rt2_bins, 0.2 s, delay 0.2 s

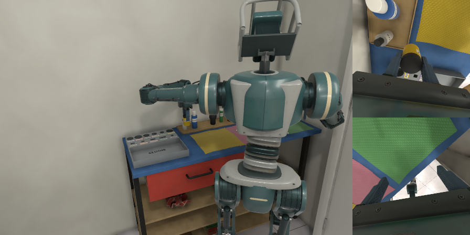R 530 -221 102, 0 0 -100, 0 -100 0, 110. L 399 412 119, 0 0 -100, -84 -55 0, 41. Base. Camera -948 68 685, 89 27 -37, 27 -96 -6

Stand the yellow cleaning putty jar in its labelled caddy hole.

0 128 128 128 128 128 128 0 119 157 127 128 128 128 166 128 128 128
